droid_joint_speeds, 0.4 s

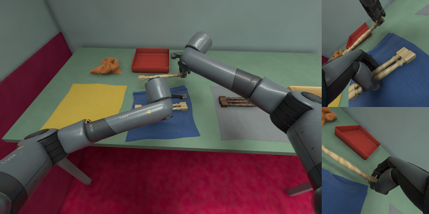R joints 65 38 -60 76 47 -65 50, 745 -111 90, -1 0 -100, 100 5 -1, 14, tips 16 33 123, 25 63 125, 6 64 125, -13 57 121. L joints 47 29 -60 101 20 -85 75, 588 0 20, -2 -1 -100, -100 -7 2, 44, tips 17 -15 124, 26 -75 125, 6 -75 125, -15 -75 121. Torso joints 585. Base. Head 0 49. Camera 129 0 537, 66 0 -75, 0 -100 0

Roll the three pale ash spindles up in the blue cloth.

[0.00, 0.00, 0.00, 0.00, 0.00, 0.00, 0.00, 1.00, 0.000, 0.000, 0.000, 0.000, 0.000, 0.000, 0.000, 0.000, 0.000, 0.000, 0.000, 0.000, 0.00, 0.00, 0.01, 0.00, 0.01, 0.00, 0.00, 0.49, 0.000, -0.003, 0.000, 0.000, 0.000, 0.000, 0.000, 0.000, 0.000, 0.000, 0.000, 0.000, 0.000, 0.000, 0.000, 0.000, 0.00, 0.00]
